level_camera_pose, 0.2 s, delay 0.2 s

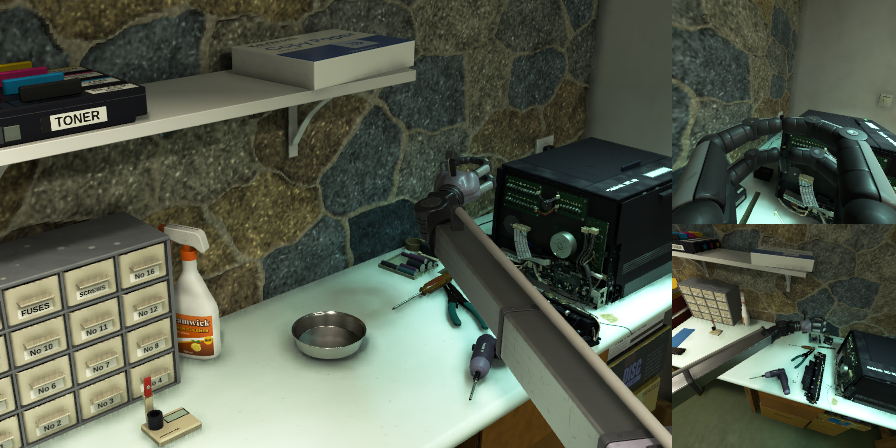R 301 554 1704, 44 -15 89, 88 -14 -45, 0, tips 18 -8 130, 18 5 130, -18 12 130, -18 -12 131. Camera 860, 0 38 93, 100 -1 0
R575639676544485589588486455000t500500500i500500500m500500500r500500500

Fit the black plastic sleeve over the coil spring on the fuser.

R583640672557488581582500443000t500501500i500497498m500498499r500503499
